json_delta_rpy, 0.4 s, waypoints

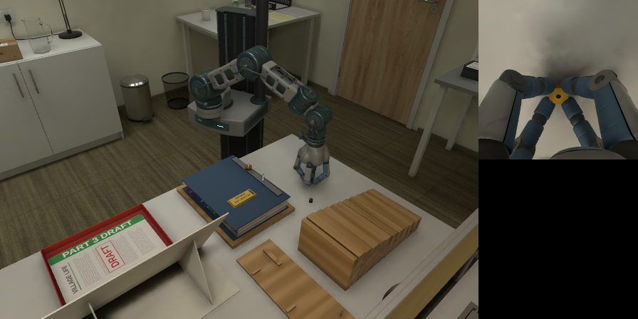R 272 551 776, 0 0 -100, -10 99 0, 19, tips 0 -18 156, 19 0 157, 0 20 157, -19 0 157. Base. Camera 1258 832 1597, -69 -41 -59, -51 86 -1

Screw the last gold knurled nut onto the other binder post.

{"arm": {"position": {"x": 48.3, "y": -39.0, "z": 61.6}, "rotation": {"roll": -0.1, "pitch": 0.2, "yaw": 23.8}, "grip": 0.03, "thumb": {"thumb_x": 0.0, "thumb_y": 13.7, "thumb_z": -6.9}, "index": {"index_x": -21.2, "index_y": 0.0, "index_z": -12.3}, "middle": {"middle_x": 0.0, "middle_y": -21.1, "middle_z": -12.2}, "ring": {"ring_x": 22.3, "ring_y": 0.0, "ring_z": -12.4}}}
